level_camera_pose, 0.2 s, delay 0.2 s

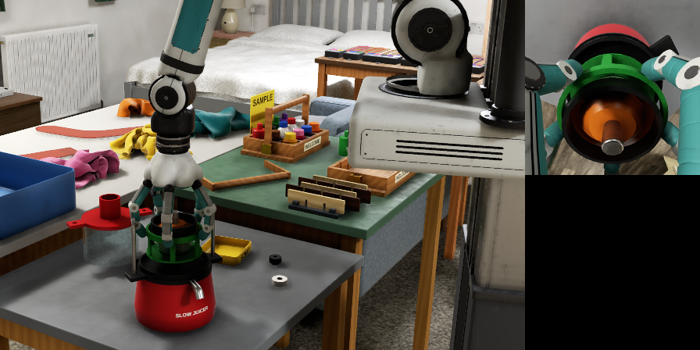R -148 534 1333, 0 100 0, 54 0 -84, 97, tips 0 -56 146, 53 -18 146, 34 46 146, -34 46 146, -54 -18 146. Base. Camera 712, 1 31 95, 100 -3 0
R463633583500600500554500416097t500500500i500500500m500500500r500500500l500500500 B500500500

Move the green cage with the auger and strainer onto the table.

R463624583500600500554500416082t500522495i471511493m479471491r520474493l530510493
